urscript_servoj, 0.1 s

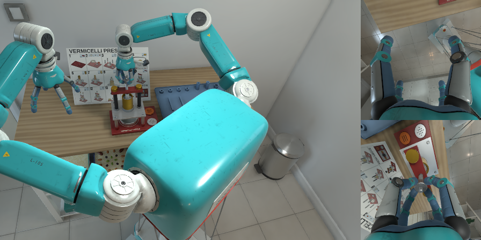R joints 114 40 -106 80 -58 74 149, 514 -123 283, 0 0 -100, 12 99 1, 22, tips 0 -17 123, 17 0 123, 0 18 124, -18 0 124. L joints 98 57 -60 93 -72 109 -28, 449 207 409, 0 0 -100, 0 -100 0, 126, tips 0 73 123, 73 0 123, 0 -73 123, -73 0 123. Torso joints 484. Base. Camera -186 401 973, 39 -56 -73, -73 -67 12
servoj([1.9867, 0.6964, -1.8442, 1.3906, -1.0050, 1.2878, 2.6054]) # right
rq_move(211) # right
set_thumb([0.000, -0.017, 0.123]) # right
set_index([0.017, 0.000, 0.123]) # right
set_middle([0.000, 0.018, 0.124]) # right
set_ring([-0.018, 0.000, 0.124]) # right
servoj([1.7099, 0.9871, -1.0462, 1.6183, -1.2520, 1.9059, -0.4865]) # left
rq_move(0) # left
set_thumb([0.000, 0.073, 0.123]) # left
set_index([0.073, 0.000, 0.123]) # left
set_middle([0.000, -0.073, 0.123]) # left
set_ring([-0.073, 0.000, 0.123]) # left
set_torso([0.484])
set_base([0.000, 0.000, 0.0000])

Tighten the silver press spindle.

servoj([2.0007, 0.6900, -1.8712, 1.3870, -0.9837, 1.2735, 2.7858]) # right
rq_move(202) # right
set_thumb([0.000, -0.020, 0.123]) # right
set_index([0.020, 0.000, 0.123]) # right
set_middle([0.000, 0.021, 0.124]) # right
set_ring([-0.021, 0.000, 0.124]) # right
servoj([1.7098, 0.9862, -1.0465, 1.6169, -1.2525, 1.9058, -0.4873]) # left
